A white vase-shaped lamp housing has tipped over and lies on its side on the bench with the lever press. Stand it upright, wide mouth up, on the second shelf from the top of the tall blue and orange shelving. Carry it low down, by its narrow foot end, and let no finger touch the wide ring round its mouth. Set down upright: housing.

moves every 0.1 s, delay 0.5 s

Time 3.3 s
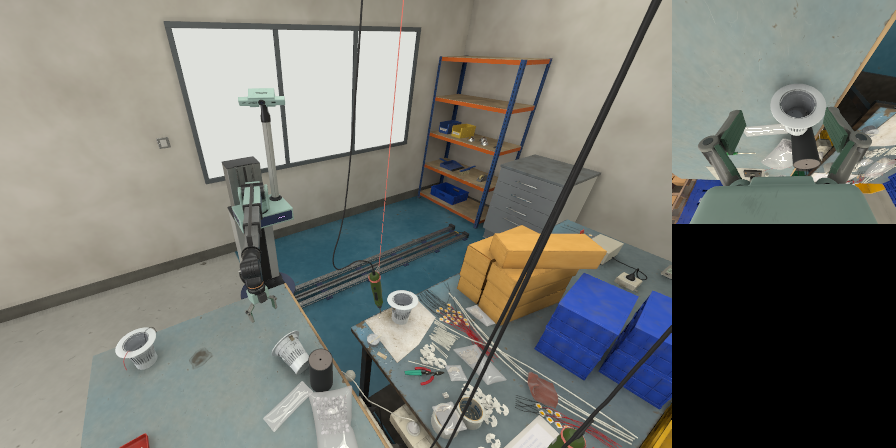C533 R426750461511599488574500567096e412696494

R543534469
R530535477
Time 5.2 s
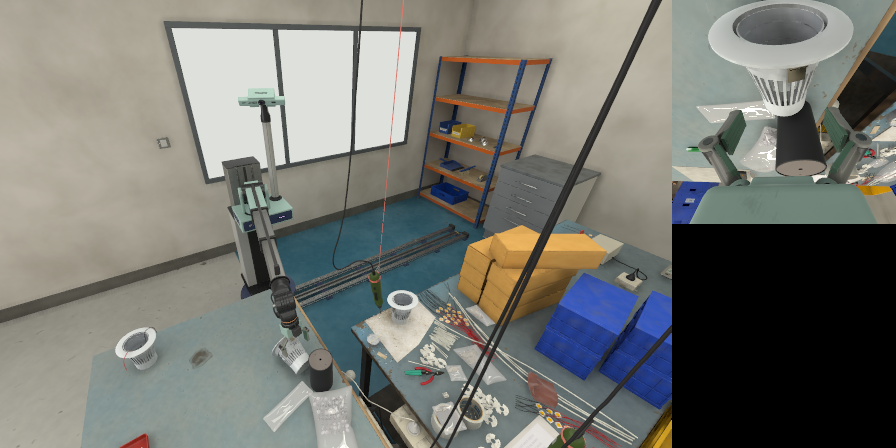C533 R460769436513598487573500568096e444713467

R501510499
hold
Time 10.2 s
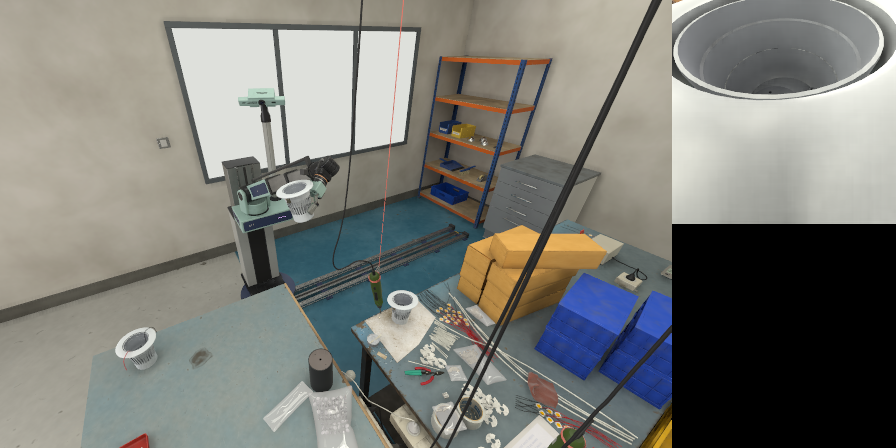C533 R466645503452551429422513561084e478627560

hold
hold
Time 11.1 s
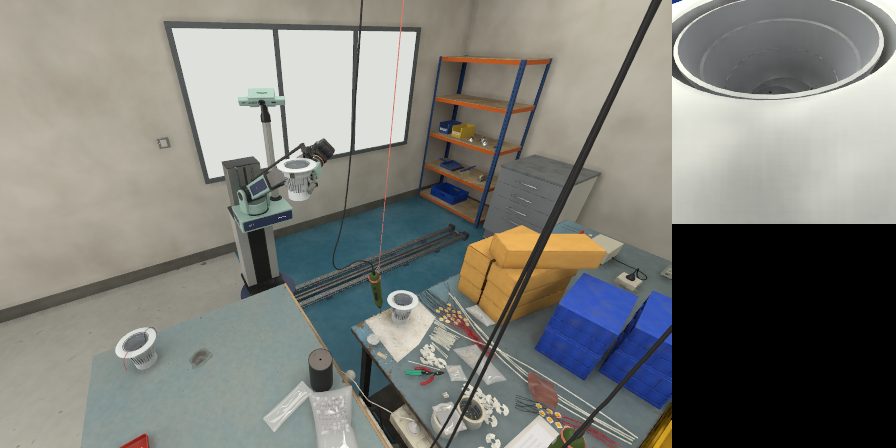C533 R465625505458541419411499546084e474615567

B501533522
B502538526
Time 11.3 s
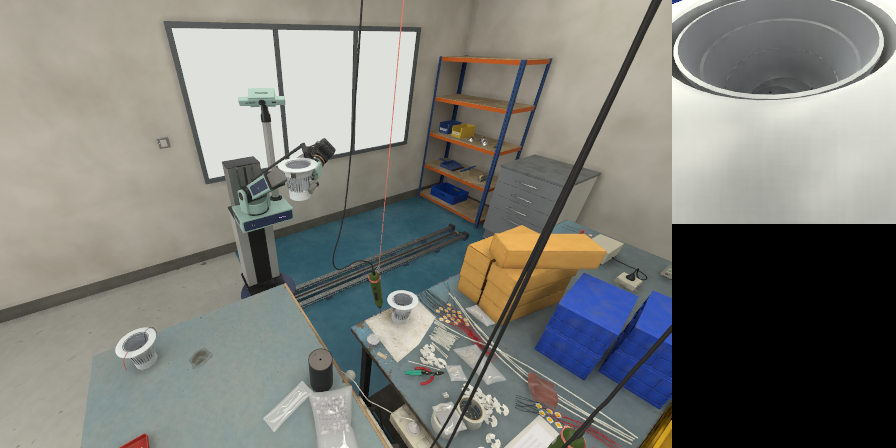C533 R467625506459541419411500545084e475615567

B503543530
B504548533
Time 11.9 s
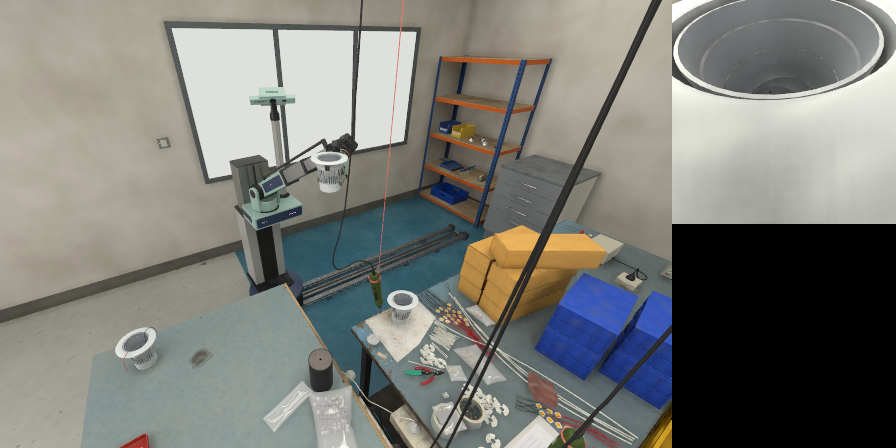C533 R498625525466541415407500537084e498615585

B515566544
B517568546
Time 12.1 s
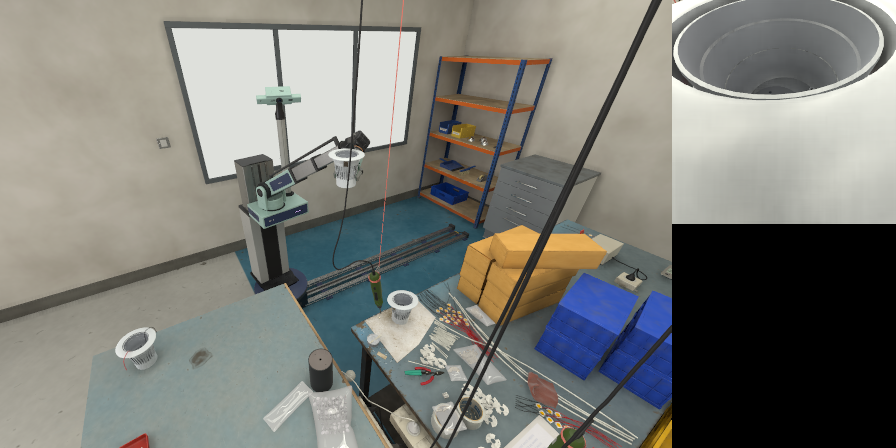C533 R511625534469541414406500533084e512615596

B520570547
B524570548
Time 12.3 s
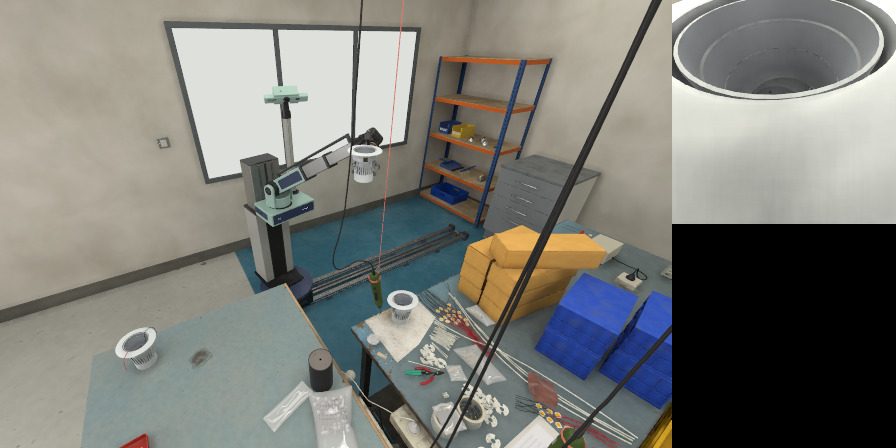C533 R536626550475541412404500527084e528615609

B527570548
B528570548
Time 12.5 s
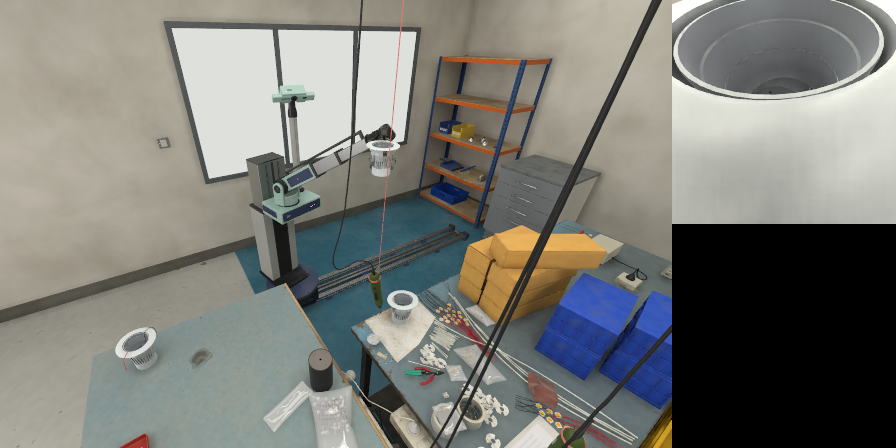C533 R552625563480541411402500522084e546615624

B530569548
B533566548
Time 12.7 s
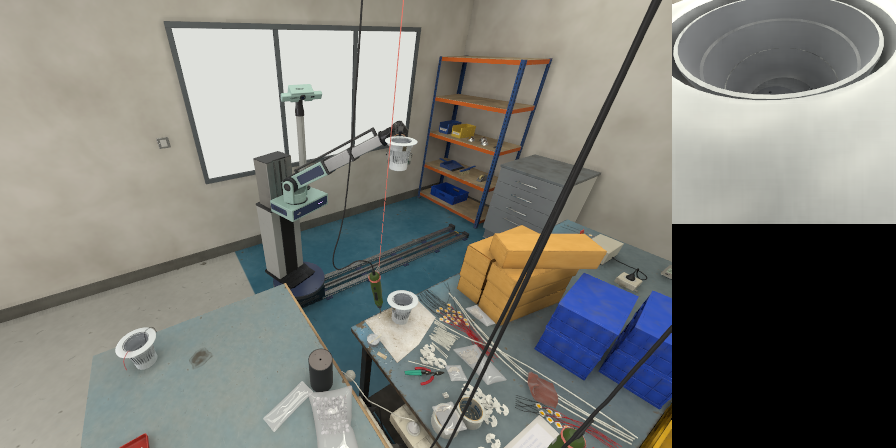C533 R575626580486541410401499516084e564615641

B535563547
B536560546
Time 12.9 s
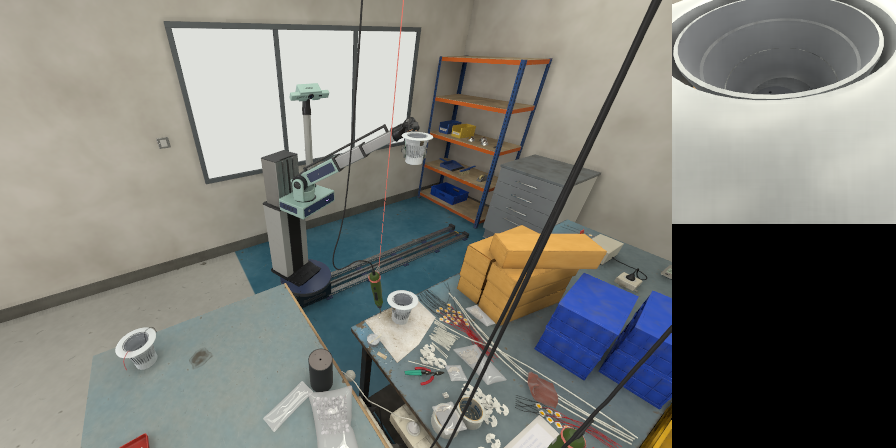C533 R604625604494541409400500507084e583615659

B537557545
B537554543
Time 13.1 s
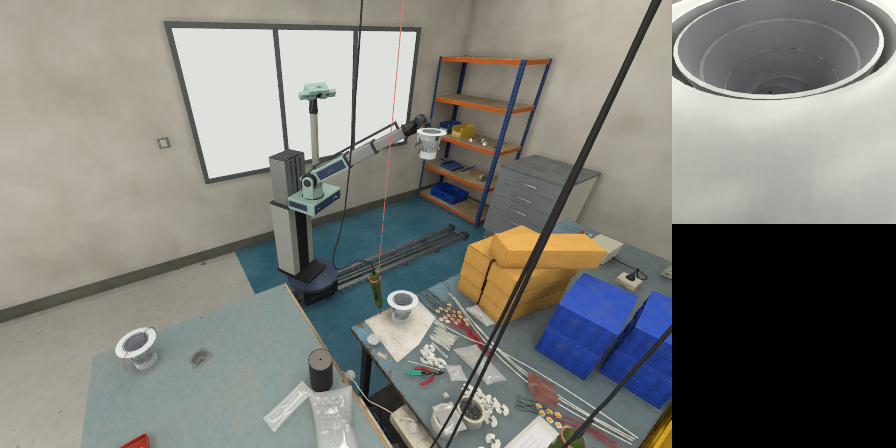C533 R626625624500541409400499500084e602615678

B536550541
B536545538
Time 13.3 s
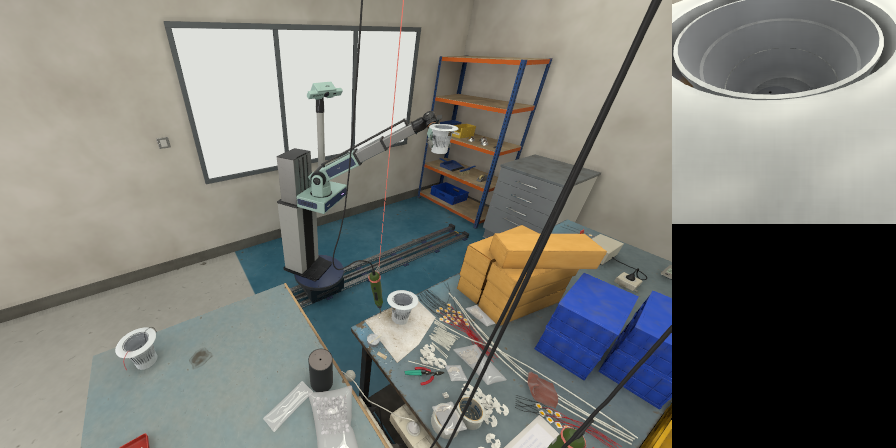C533 R648626645507541409400499492084e619615697

B535540536
B532536533
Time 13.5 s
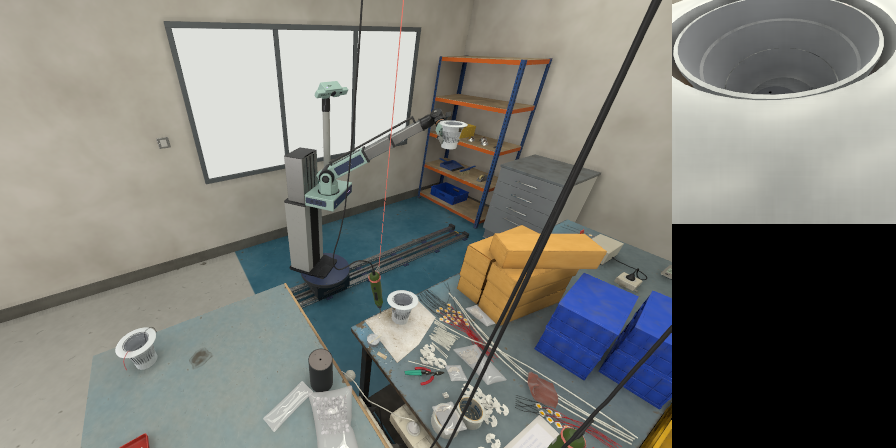C533 R667625665513541410401499486084e635615715

B529532530
B527528527
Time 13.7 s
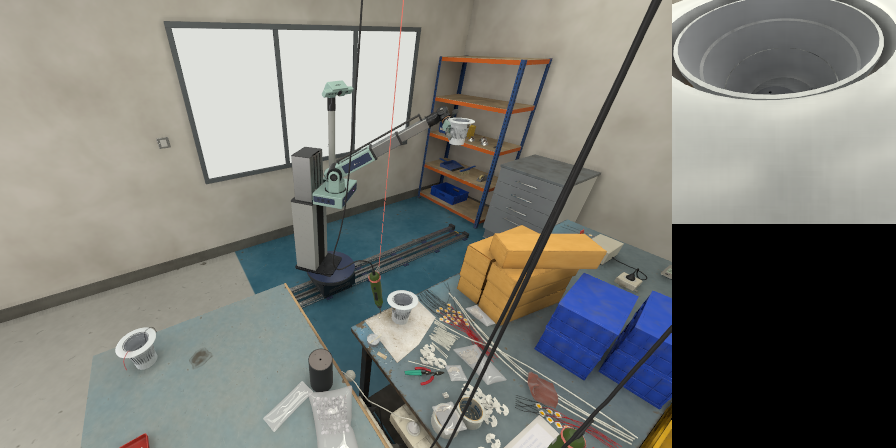C533 R684626683519541411402499479084e649615733

B524523523
B521519519
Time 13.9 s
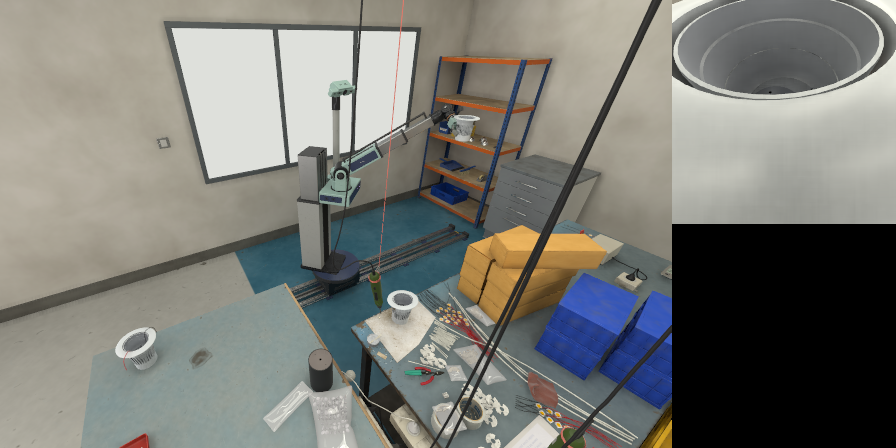C533 R698625700524541412403499474084e661615748

B517515516
B513512512
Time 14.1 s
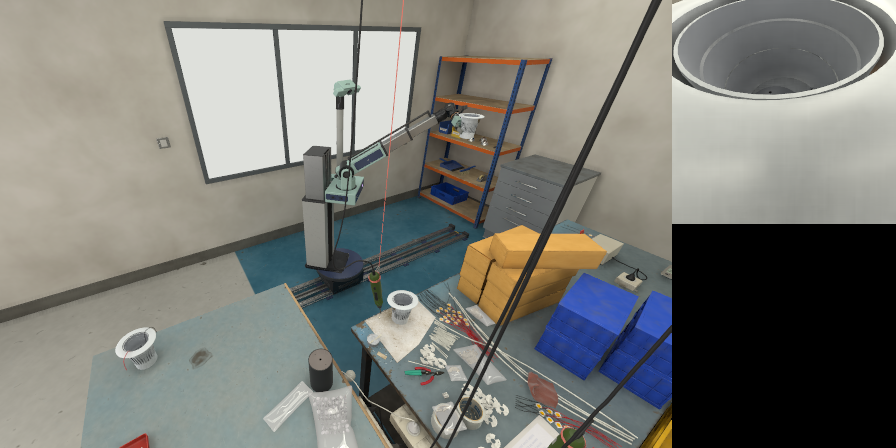C533 R710626715528541413405499469084e671615762

B508508508
B504503504
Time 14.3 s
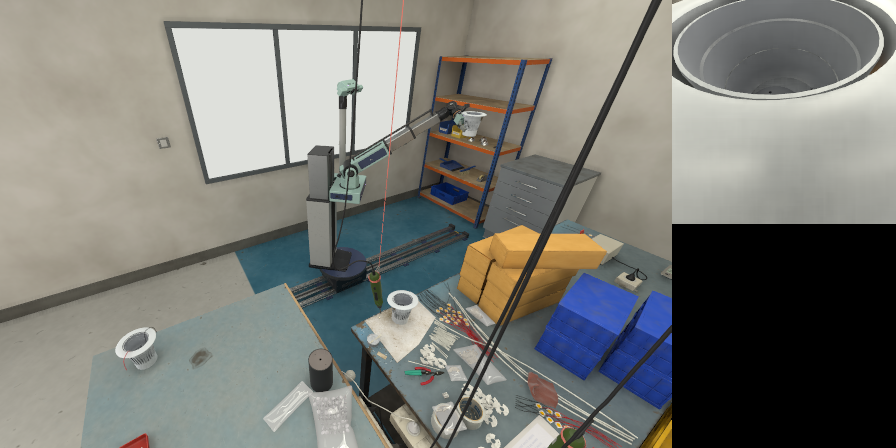C533 R719626727531541414406499466084e678615773

B502501502
B504503503
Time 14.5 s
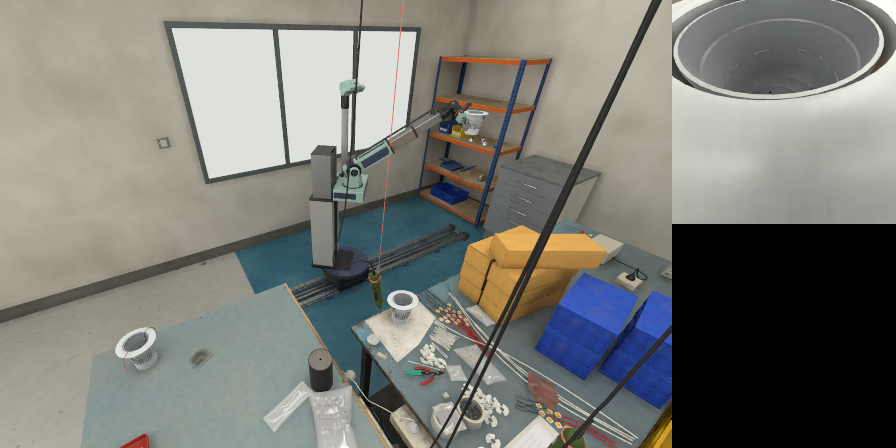C533 R725625735533541415407499463084e684615780

B508507507
B513511511
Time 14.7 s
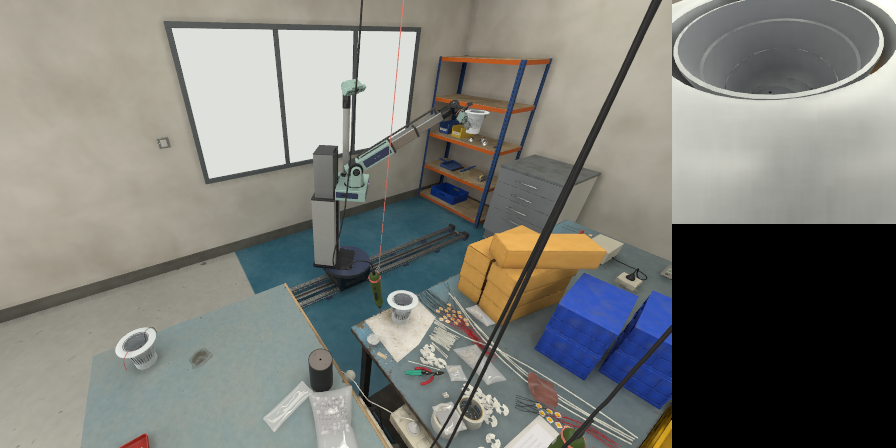C533 R729626740535541416408499462084e687615786

B518514515
B522518518
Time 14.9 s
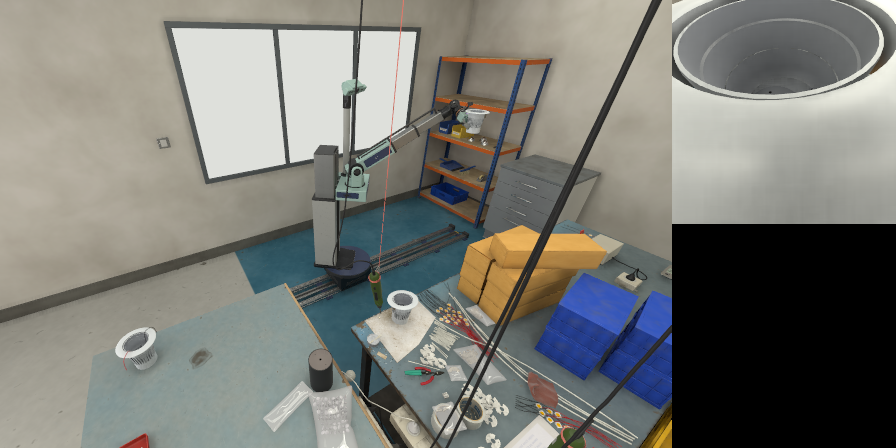C533 R730625741535541416408499461084e688615787

B525521521
B530523524
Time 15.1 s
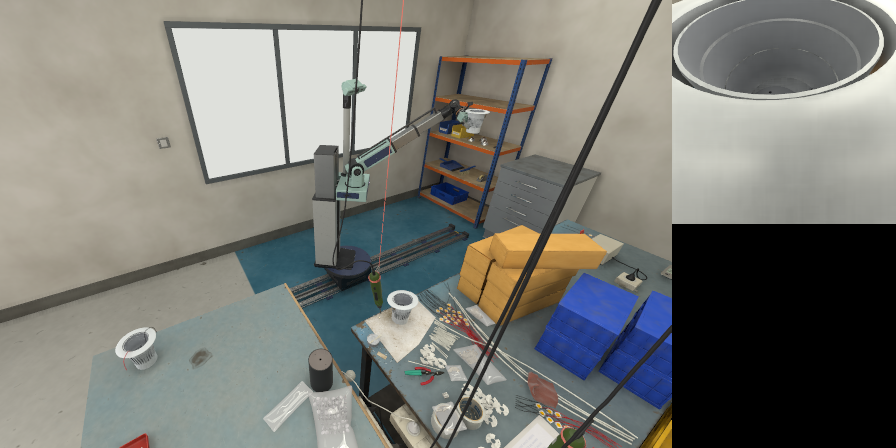C533 R730625742536541416408500460084e689615788

B535525527
B539528530
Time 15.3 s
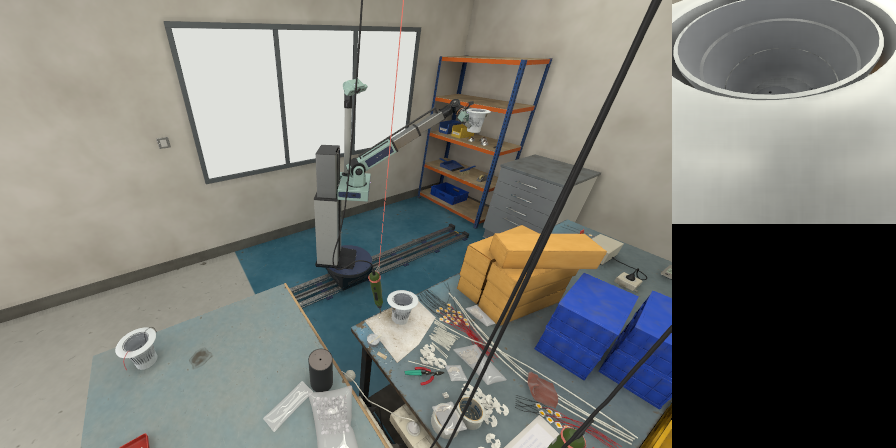C533 R734625748537541417409500459084e691615792

B543529532
B547530535
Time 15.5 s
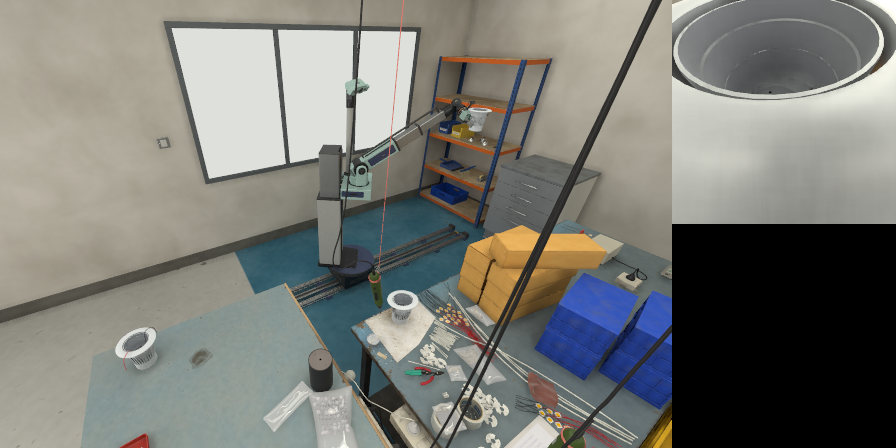C533 R741625757540541418410500456084e696615799

B551532537
B555532539
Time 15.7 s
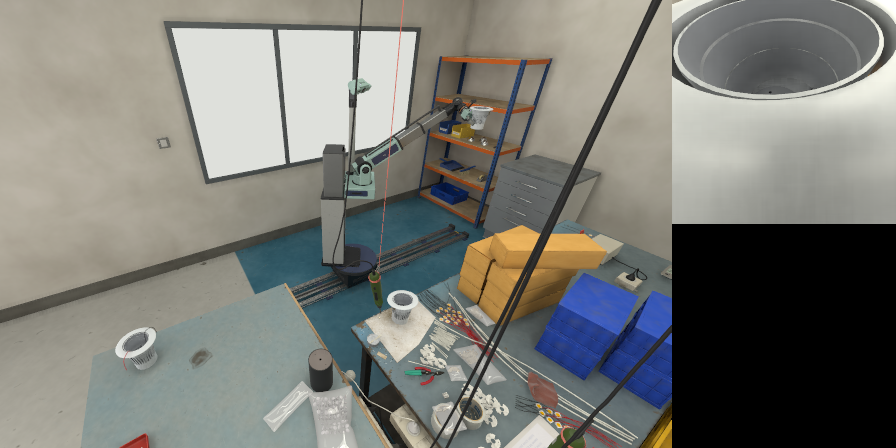C533 R749625769543541419412500453084e702615809

B559531541
B562531542
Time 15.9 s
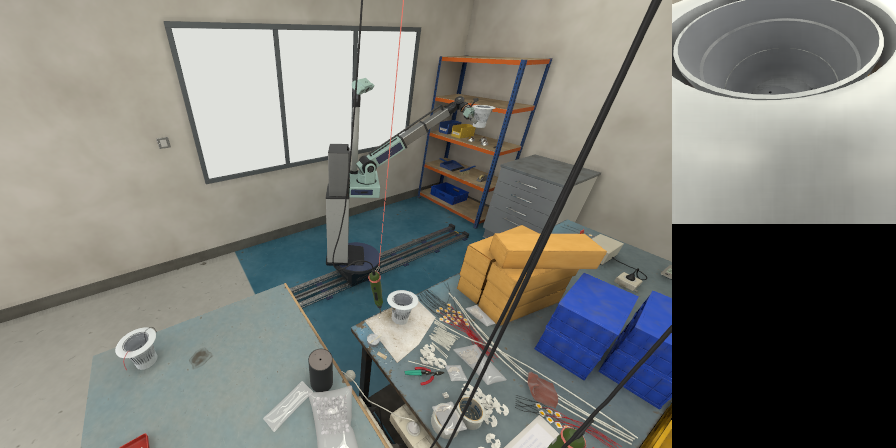C533 R759625784546541421414500449084e709615821

B566531543
B568529544
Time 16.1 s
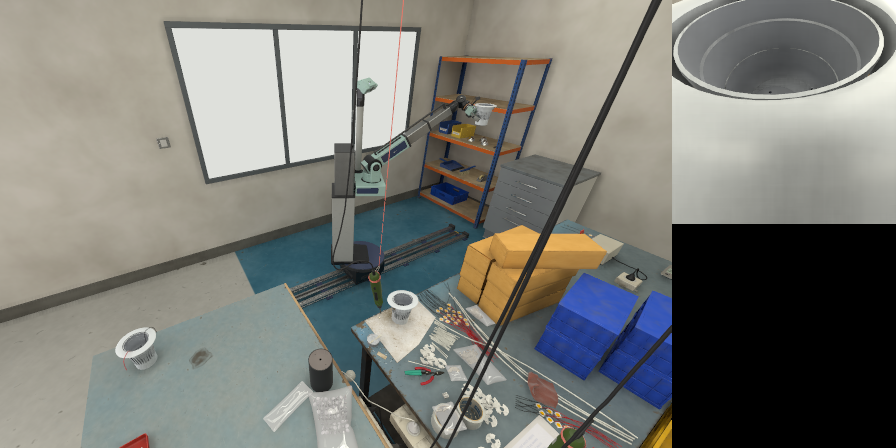C533 R770625800550541424417500445084e718615835

B570527545
B571525545
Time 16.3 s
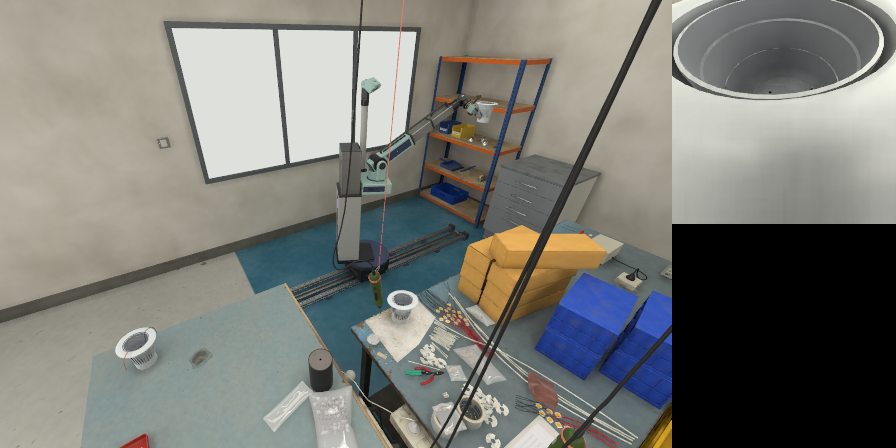C533 R781625820555541427420500440084e727615851

B572523545
B572520545
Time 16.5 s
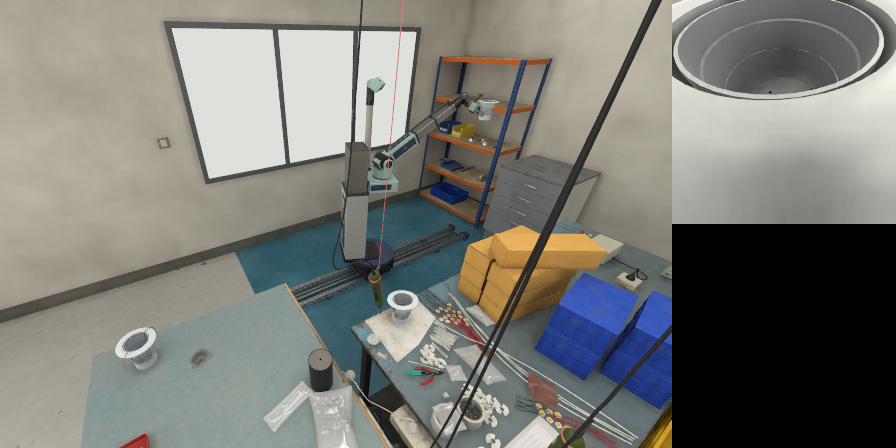C533 R793625840559541431424500435084e737615867

B572517544
B571514543
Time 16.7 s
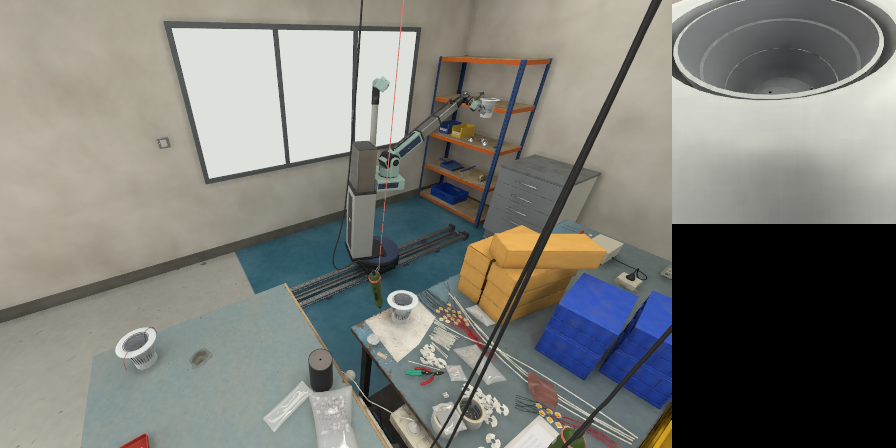C533 R805626862564541435429499430084e747615885

B569512542
B566510541
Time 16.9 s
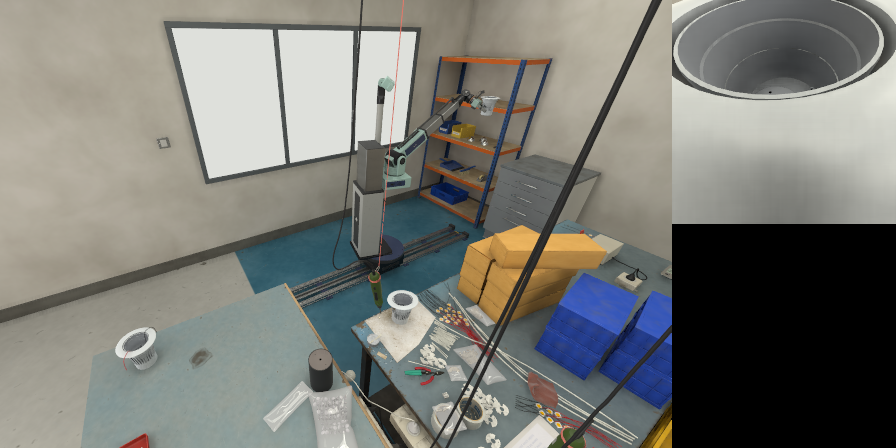C533 R816625883568541439433500425084e756615903

B563507539
B560504537
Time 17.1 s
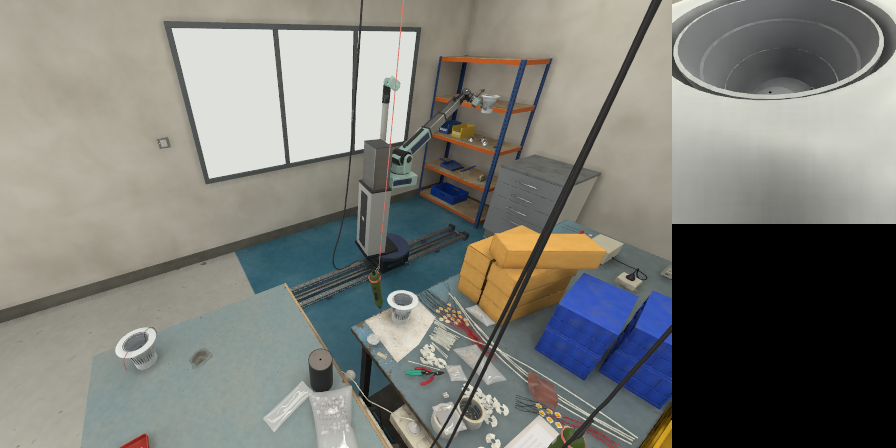C533 R825625905572541444439499421084e765615921

B557502535
B553501533
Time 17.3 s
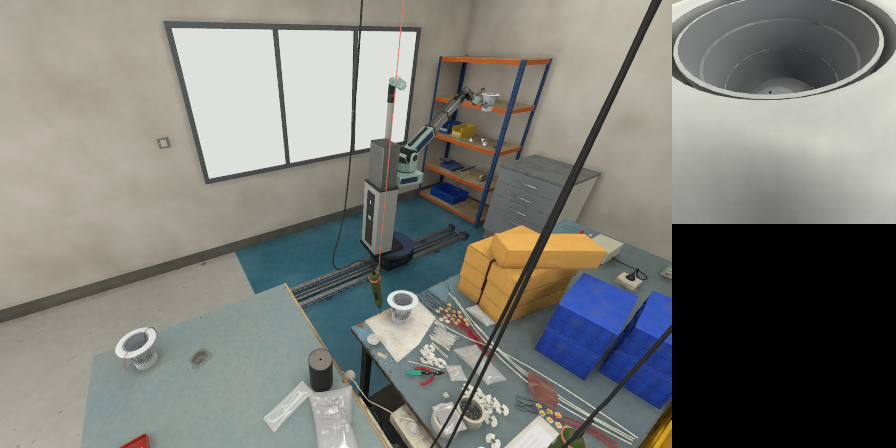C533 R834626924575541448444499417084e773615937

B548500530
B542499527
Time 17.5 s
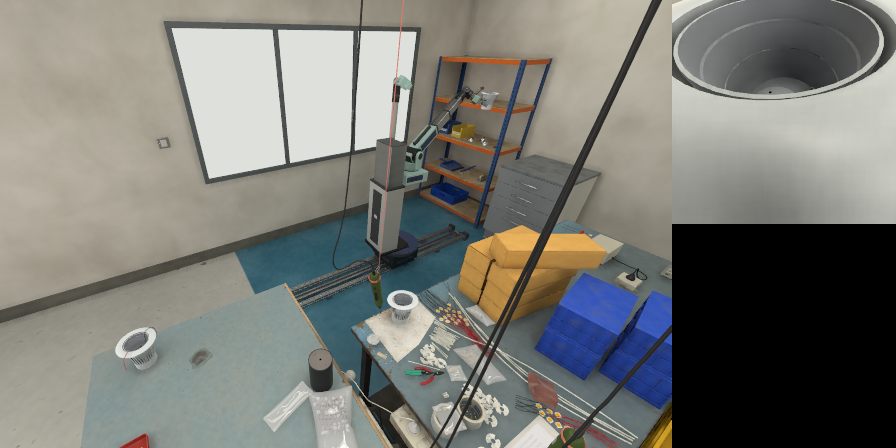C533 R841626943578541453449499414084e779615952

B537498523
B533498520
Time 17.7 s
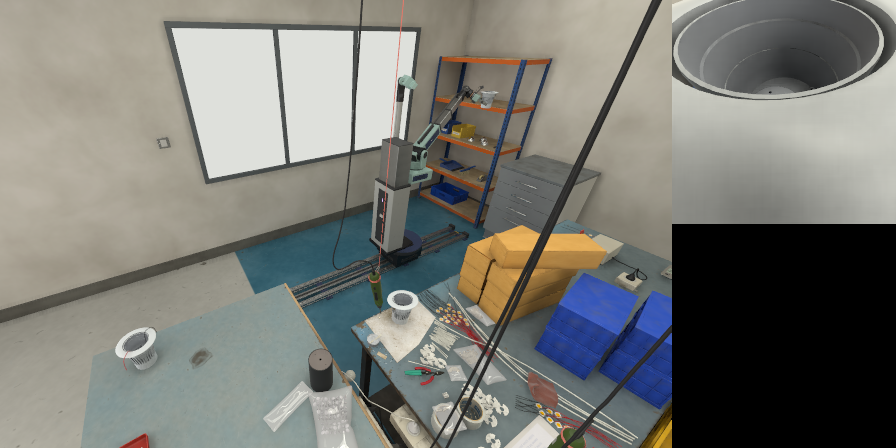C533 R847626959581541457453499412084e785615966

B528498517
B522498515
